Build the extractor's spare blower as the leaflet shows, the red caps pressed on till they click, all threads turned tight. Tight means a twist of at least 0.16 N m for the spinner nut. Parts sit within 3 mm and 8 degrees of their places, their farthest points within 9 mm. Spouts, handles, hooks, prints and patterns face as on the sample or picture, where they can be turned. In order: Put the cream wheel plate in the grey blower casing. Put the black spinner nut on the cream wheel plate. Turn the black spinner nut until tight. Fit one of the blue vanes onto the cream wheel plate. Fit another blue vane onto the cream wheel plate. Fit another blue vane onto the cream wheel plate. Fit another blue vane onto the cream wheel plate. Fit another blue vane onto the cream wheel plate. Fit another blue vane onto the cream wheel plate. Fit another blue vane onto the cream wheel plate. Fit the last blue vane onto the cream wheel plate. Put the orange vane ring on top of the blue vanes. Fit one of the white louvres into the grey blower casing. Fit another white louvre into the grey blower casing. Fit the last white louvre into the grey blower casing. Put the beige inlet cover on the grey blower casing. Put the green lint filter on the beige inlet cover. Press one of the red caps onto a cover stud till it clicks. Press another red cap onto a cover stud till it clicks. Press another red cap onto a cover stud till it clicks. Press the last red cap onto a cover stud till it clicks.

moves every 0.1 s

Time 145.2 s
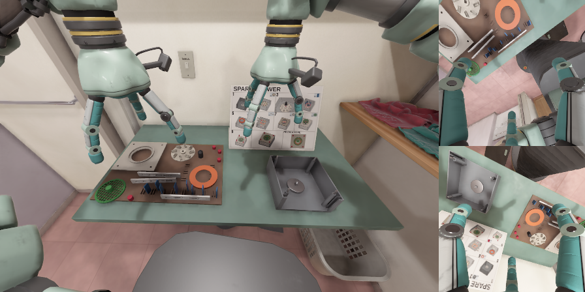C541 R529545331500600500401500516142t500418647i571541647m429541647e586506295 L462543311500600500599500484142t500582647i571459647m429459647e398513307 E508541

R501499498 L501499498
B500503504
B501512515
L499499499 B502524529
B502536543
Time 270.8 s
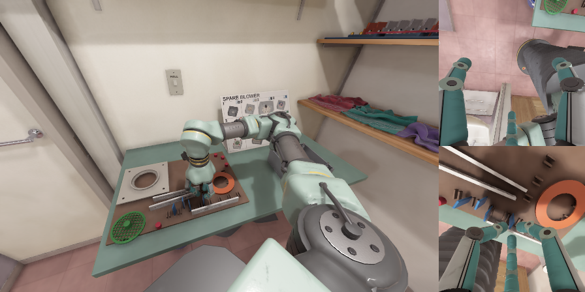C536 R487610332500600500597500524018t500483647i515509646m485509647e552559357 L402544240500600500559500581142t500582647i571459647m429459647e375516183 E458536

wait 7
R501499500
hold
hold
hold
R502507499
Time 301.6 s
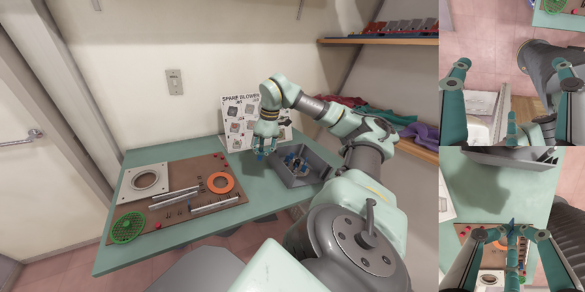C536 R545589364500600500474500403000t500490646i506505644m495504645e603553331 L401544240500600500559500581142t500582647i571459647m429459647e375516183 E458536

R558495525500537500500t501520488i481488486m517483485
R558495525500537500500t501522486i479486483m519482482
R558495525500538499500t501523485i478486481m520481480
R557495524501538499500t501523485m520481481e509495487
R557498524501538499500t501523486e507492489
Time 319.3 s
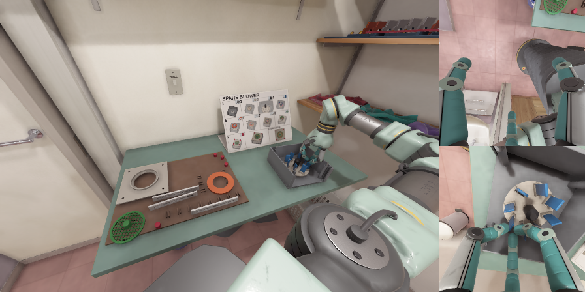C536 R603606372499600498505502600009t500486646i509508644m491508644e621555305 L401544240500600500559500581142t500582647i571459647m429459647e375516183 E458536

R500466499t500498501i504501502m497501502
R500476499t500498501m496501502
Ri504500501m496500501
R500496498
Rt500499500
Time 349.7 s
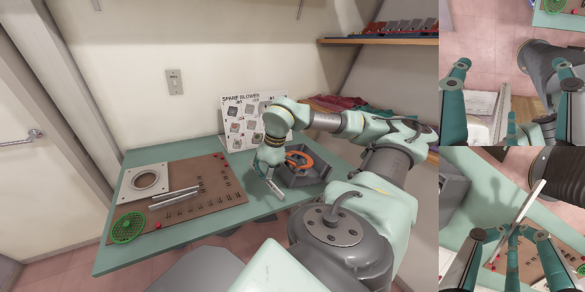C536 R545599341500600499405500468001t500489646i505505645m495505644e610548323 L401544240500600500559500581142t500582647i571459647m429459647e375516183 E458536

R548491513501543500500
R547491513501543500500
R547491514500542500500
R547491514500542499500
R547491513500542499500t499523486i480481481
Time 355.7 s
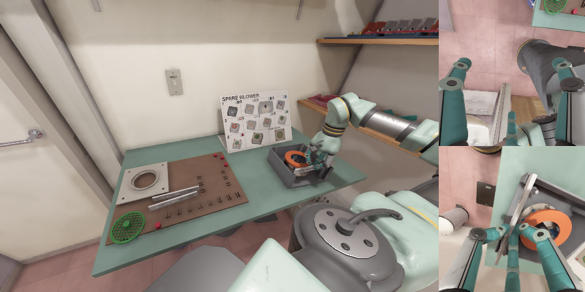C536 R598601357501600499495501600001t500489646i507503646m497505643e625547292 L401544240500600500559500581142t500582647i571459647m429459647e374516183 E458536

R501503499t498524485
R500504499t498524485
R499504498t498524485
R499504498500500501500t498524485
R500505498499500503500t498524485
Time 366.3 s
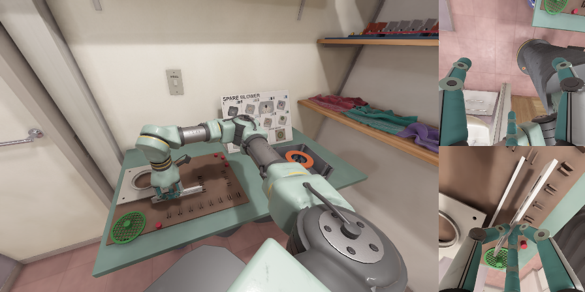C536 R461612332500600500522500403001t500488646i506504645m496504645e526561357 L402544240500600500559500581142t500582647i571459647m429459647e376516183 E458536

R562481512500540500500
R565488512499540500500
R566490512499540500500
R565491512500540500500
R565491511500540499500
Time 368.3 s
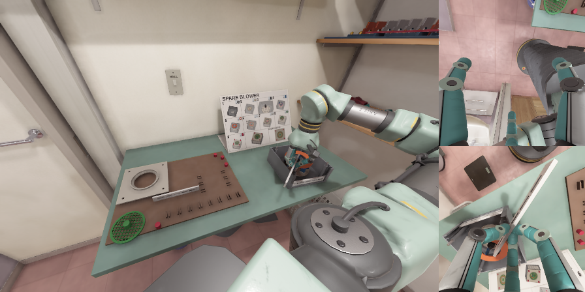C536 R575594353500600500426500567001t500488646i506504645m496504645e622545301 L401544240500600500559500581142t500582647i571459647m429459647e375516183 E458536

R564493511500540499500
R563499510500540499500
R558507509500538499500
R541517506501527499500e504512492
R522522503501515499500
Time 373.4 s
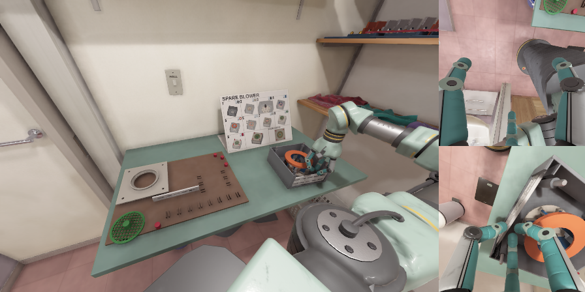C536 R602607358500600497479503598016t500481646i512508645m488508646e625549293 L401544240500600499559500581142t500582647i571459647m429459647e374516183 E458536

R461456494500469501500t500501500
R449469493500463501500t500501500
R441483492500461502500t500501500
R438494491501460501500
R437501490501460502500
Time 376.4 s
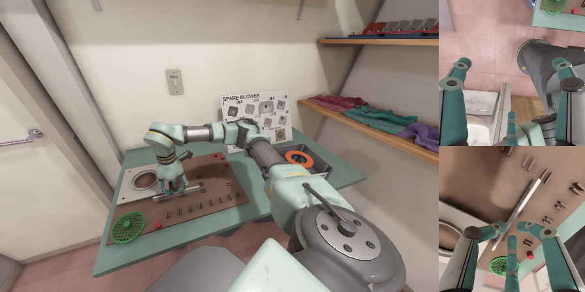C536 R459616341500600500531500405021t500481647i516509647m484509646e527565357 L402544240500600500559500581142t500582647i571459647m429459647e375516183 E458536

R501499500
hold
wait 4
R502499500
hold
R502499500
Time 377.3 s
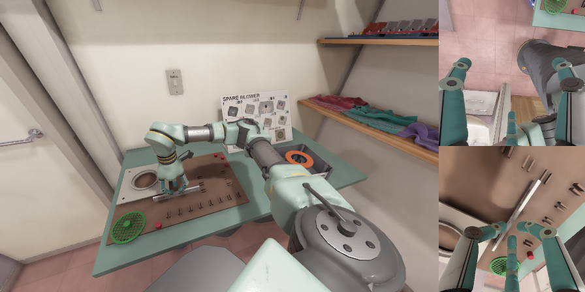C536 R459616341500600500530500405021t500481647i516509647m484509646e528565357 L402544240500600500559500581142t500582647i571459647m429459647e375516183 E458536

hold
hold
R502507499
R502514499
R502518499
R502514500
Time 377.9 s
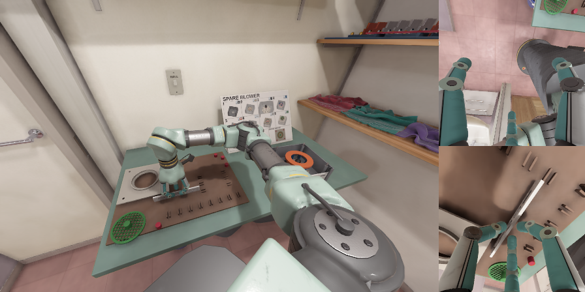C536 R460621341500600500530500405021t500481647i516509647m484509646e528568357 L402544240500600500559500581142t500582647i571459647m429459647e375516183 E458536

R502508500
hold
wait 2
Rt500505500i496497500m504497500
hold
Rt500505500i495497500
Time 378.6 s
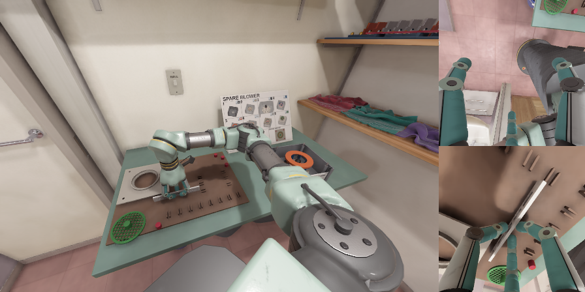C536 R460623341500600500530500405015t500485647i514508647m486508647e529569357 L402544240500600500559500581142t500582647i571459647m429459647e375516183 E458536

Rt500505500i495497500m504498500
Rt500505500i495497500m504498500
Rt500500499i499499500m504498500
Rt500499499m505497500
Rm505496499
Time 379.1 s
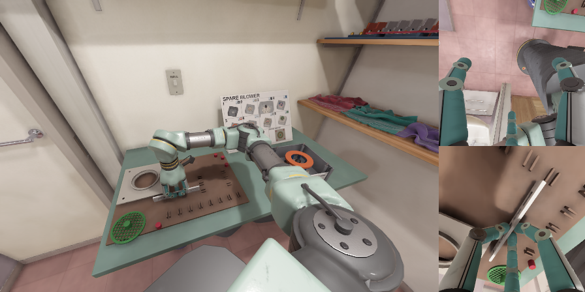C536 R460622341500600500530500405009t500487647i510506648m490506647e529569357 L402544240500600500559500581142t500582647i571459647m429459647e375516183 E458536

Ri500500499m505496499
Rt500506497i493496496m506496496
Rt500515493i482490489m515491489
Rt500523487i474485480m523486480
Rt500523486i474484479m524484479
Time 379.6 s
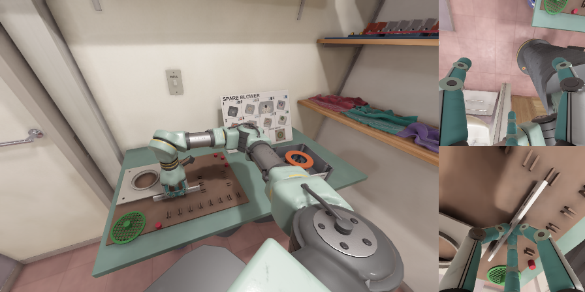C536 R460623341500600500530500405001t500488646i506504645m495504646e529569357 L402544240500600500559500581142t500582647i571459647m429459647e375516183 E458536

hold
Rm525484478
hold
hold
R501485499
R505471500500503500500
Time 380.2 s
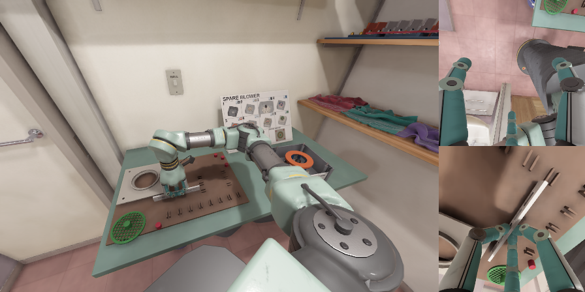C536 R460622341500600500530500405001t500488646i506504645m495504645e528569357 L402544240500600500559500581142t500582647i571459647m429459647e375516183 E458536

R521462502500515500500
R540464504500529500500
R555472506500539500500
R562480507500542500500
R565487508500543499500
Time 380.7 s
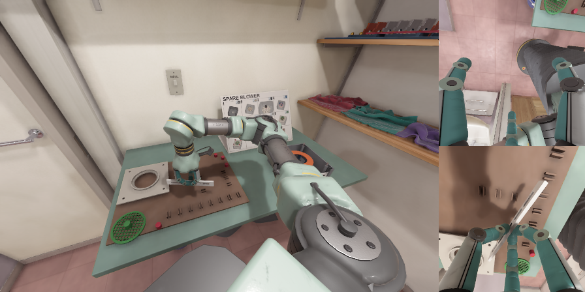C536 R477608343499600500488500401001t500488646i506504645m495504645e544563358 L402544240500600500559500581142t500582647i571459647m429459647e375516183 E458536

R565489508499543499500
R565490507499543499500
R565490507500543500500
R565490507500542500500
R565490507500542500500
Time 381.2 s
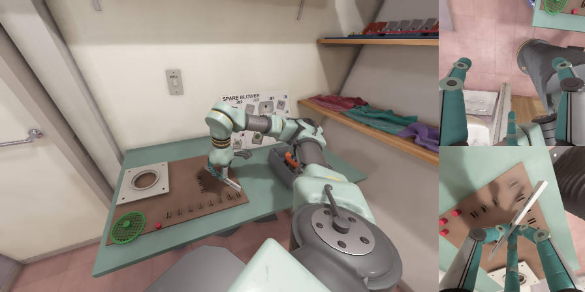C536 R506604346499600500429500430001t500488646i506504645m495504645e574562351 L402544240500600500559500581142t500582647i571459647m429459647e375516183 E458536

R565490507500542499500
R565490507500543499500
R564489507500543499500
R564489507500542500500
R564489507500542500500
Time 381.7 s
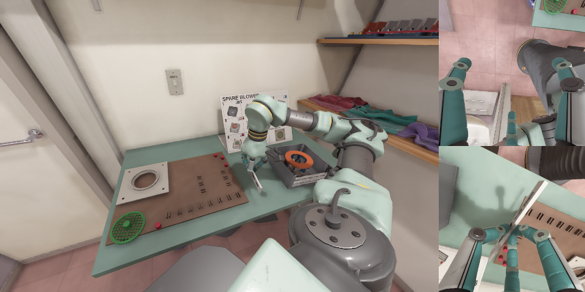C536 R535600350500600500401500489001t500488646i506504645m495504645e602554333 L401544240500600500559500581142t500582647i571459647m429459647e375516183 E458536

R565490506500542500500
R565490506500543499500e537481450
R565489507500542499500e531485452
R564489507500542499500e525489456
R564490507501542500500e521492458
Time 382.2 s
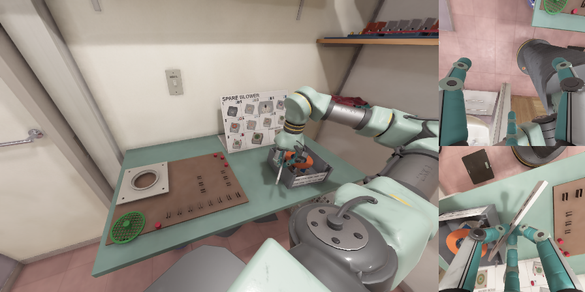C536 R564595353500600500415500553001t500488646i506504645m495504645e618545309 L401544240500600500559500581142t500582647i571459647m429459647e375516183 E458536

R564490506501542500500
R565492506501543500500
R563498506500542499500
R559506506500540499500
R541516504500529499500
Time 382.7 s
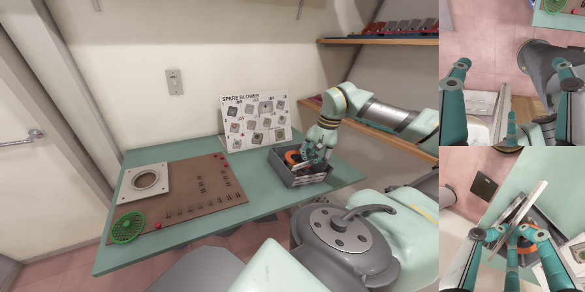C536 R592594356500600500465500594001t500488646i506504645m495504645e624543294 L401544240500600500559500581142t500582647i571459647m429459647e374516183 E458536

R522522502500517499500
R507518500
hold
R500500498501500500500
R500498498
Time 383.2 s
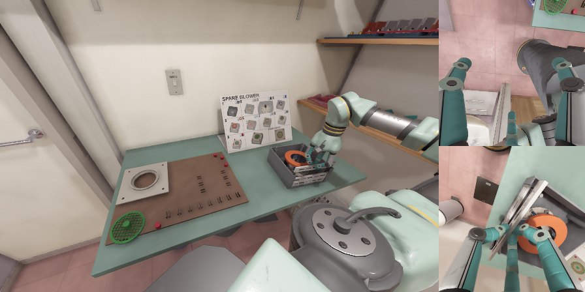C536 R598601357500600499480501598001t500488646i506504645m495504645e625545292 L401544240500600499559500581142t500582647i571459647m429459647e374516183 E458536

hold
hold
hold
hold
hold
R499498498
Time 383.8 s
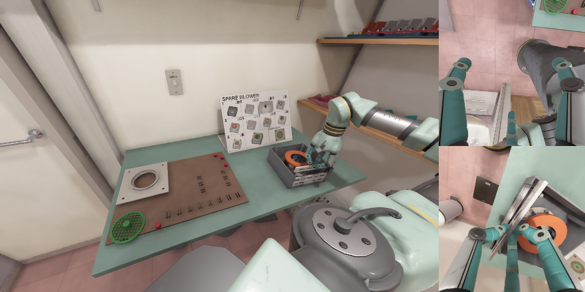C536 R598601357500600500480500598001t500488646i506504645m495504645e625545292 L401544240500600500559500581142t500582647i571459647m429459647e374516183 E458536

R498498498
hold
hold
hold
R499499499500499497500
R499500498499498494500
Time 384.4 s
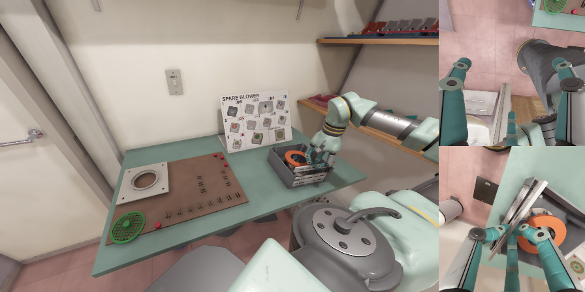C536 R598601357501600500480500598001t500488646i506504645m495504645e625545292 L401544240500600500559500581142t500582647i571459647m429459647e374516183 E458536

R498502498
R499504498
R499505498e500506502
R500504498500500501500
R500505499500500503500
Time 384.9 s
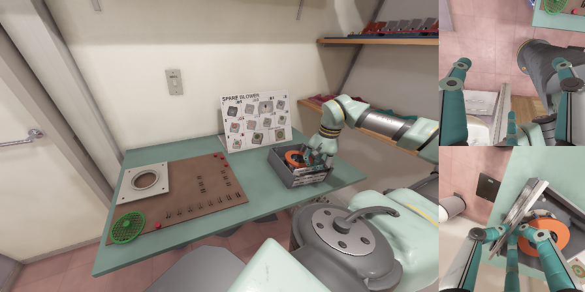C536 R597603357505600499478502598001t500488646i506504645m495504645e625545294 L401544240500600500559500581142t500582647i571459647m429459647e375516183 E458536

R501506499500500504500
Rt500521487
hold
R500499499
R500499499500500500500
hold
R500498499
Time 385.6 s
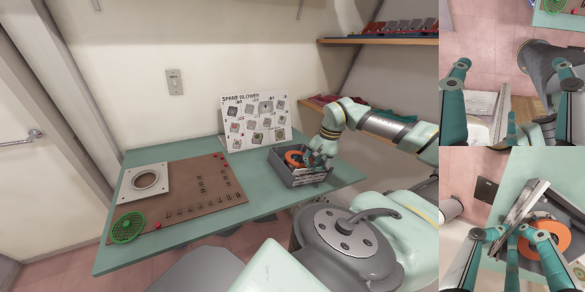C536 R597605357501600499478502598001t500488646i505504645m495504645e625547293 L401544240500600500559500581142t500582647i571459647m429459647e375516183 E458536

R500494498
R500490498
R501487499501500501500
R502487500
R502491499501501501500
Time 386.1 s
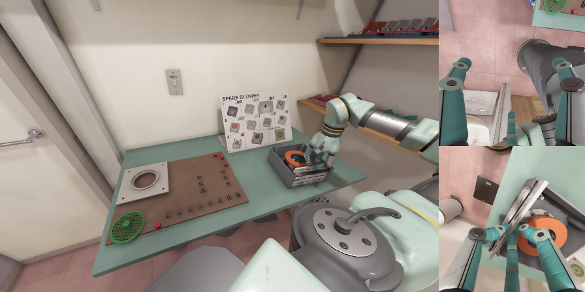C536 R598601357501600499478501598001t500488646i506504645m495504645e625546293 L401544240500600499559500581142t500582647i571459647m429459647e375516183 E458536

hold
hold
hold
R499499499500500496500
R498500498500500493500
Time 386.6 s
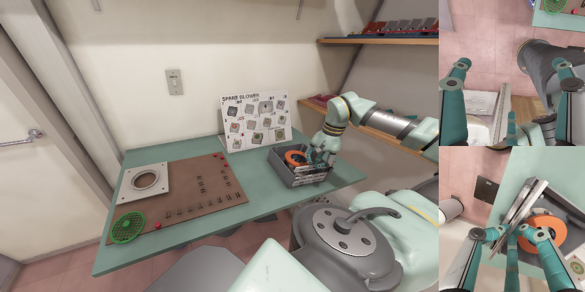C536 R598601357501600500479501598001t500488646i506504645m495504645e625545293 L401544240500600500559500581142t500582647i571459647m429459647e374516183 E458536

R498503498500500493500
R499505498
R500505498
R500503498500500501500
R500504498500500503500
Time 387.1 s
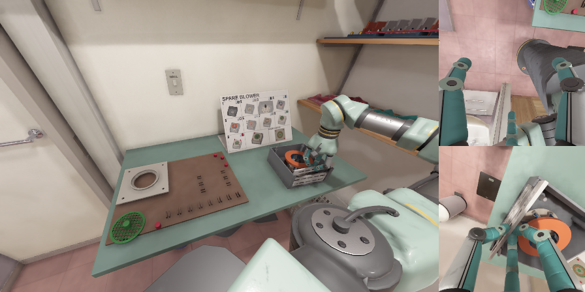C536 R598603357507600499479502598001t500488646i506504645m495504645e625545294 L401544240500600500559500581142t500582647i571459647m429459647e374516183 E458536

R501506499499500504500
hold
R500502499500500502500
hold
hold
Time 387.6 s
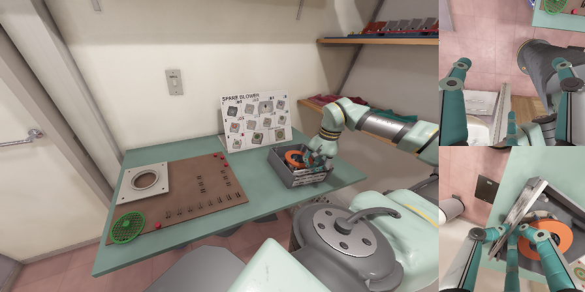C536 R598605357503600499479502598001t500488646i506504645m495504645e625546293 L401544240500600500559500581142t500582647i571459647m429459647e374516183 E458536

hold
R500504499
R500509499
R500511499
R500509498
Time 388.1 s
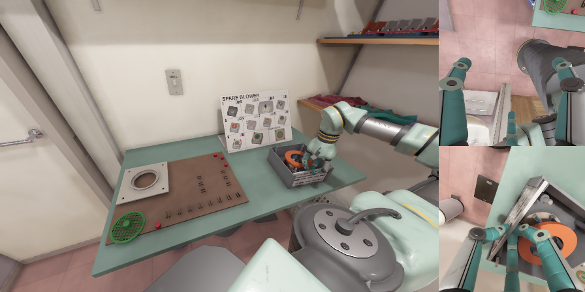C536 R598608357503600499479502598001t500488646i506504645m495504645e625547293 L401544240500600500559500581142t500582647i571459647m429459647e374516183 E458536

R500505498
hold
hold
R500498499t500516491i481488486m519488485
Rt500506497i493496496m507496496
Rt500499500i501500500m499500500
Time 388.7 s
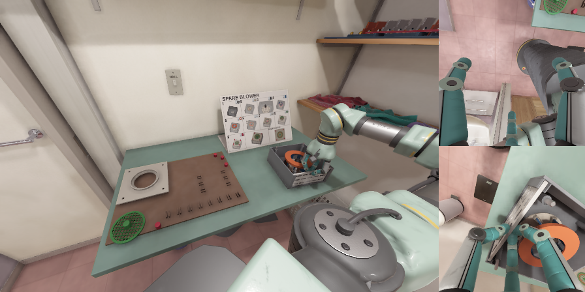C536 R598609357503600499479502598001t500488646i506504645m495504645e625548293 L401544240500600500559500581142t500582647i571459647m429459647e375516183 E458536

R500496499t500498500i502501500m498501500
R499483499t500497500i503501500m497501500
R495470499500499500500t500497499i503502499m497502499e498493504
R480461498500494500500t500487500i512506501m486507500
R462462498500488500500t500480500i519510501m479511500
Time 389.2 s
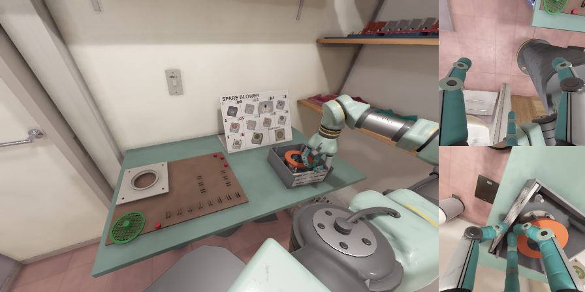C536 R597603357503600499478502598009t500483646i509506645m492506645e624546294 L401544240500600499559500581142t500582647i571459647m429459647e374516183 E458536

R447473499499483500500t500474501i525514502m474514501
R438485499499481501500t500473500i527515501m474515501
R435496500499481501500t500473500i527515500m474515500
R434501499500481501500t500482500m481511500
R434503499500481501500t500491500
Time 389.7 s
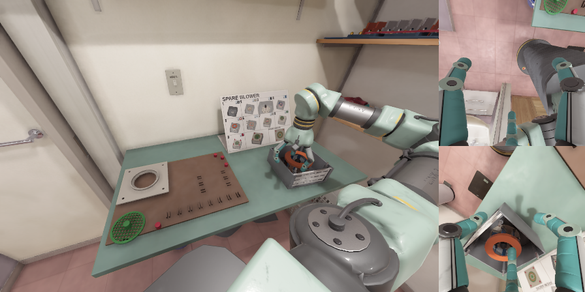C536 R572595357503600499454502589088t500445647i544525647m456526647e618545310 L401544240500600499559500581142t500582647i571459647m429459647e375516183 E458536

R434503498500481501500t500498500i505503500
R434503499500481501500
R434504499499481501500
R434504499499481501500
R434504499500481501500
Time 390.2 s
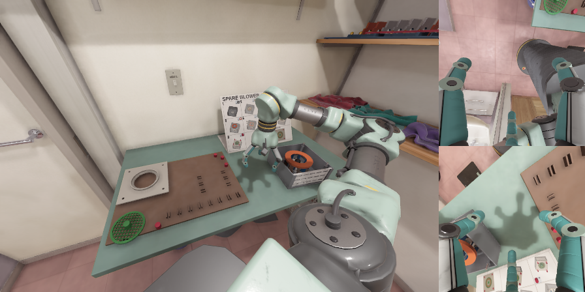C536 R539597358503600499427503569103t500440647i552530647m449530647e601554333 L401544240500600500559500581142t500582647i571459647m429459647e375516183 E458536

R435504499500481501500e443520544
R435504499500481501500e440515539
R435504499500481501500
R434504498500481501500
R434504499500481501500
